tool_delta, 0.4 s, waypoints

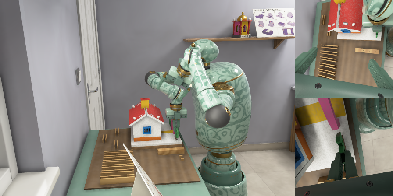R 144 585 1386, 0 100 1, 100 0 7, 7. L 100 328 1233, -43 82 37, 88 48 -4, 110. Base. Camera 1479, -1 28 96, 100 3 0

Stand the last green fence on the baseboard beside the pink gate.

R501499502500499500500 L500500500 B500500500
